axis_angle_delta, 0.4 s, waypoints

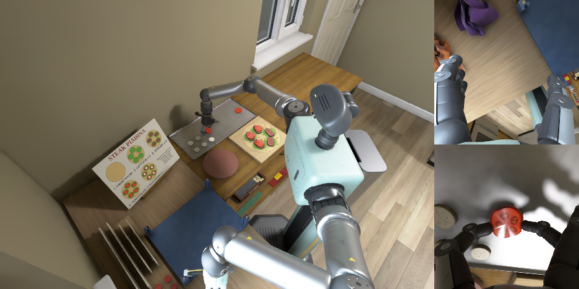R 485 -592 12, -1 -2 -100, -52 -86 2, 40, tips 0 -29 130, 23 101 131, 0 29 132, -23 102 130. L 450 368 296, 0 0 -100, 0 -100 0, 126, tips 0 76 145, 23 -74 147, 0 -74 147, -23 -74 147. Base. Camera 457 542 1216, -2 -64 -77, -100 3 1

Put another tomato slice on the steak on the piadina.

right position: 0.0 0.0 0.3; rotation: 0.90 -0.44 -0.01 1.3; gripper: 2.4; thumb: 0.0 0.4 -0.1; index: 0.0 -0.3 0.3; middle: 0.0 -0.5 -0.2; ring: 0.0 -0.6 0.5
left position: 0.0 0.0 0.0; rotation: -0.18 -0.78 0.60 0.1
base: 0.0 0.0 0.0
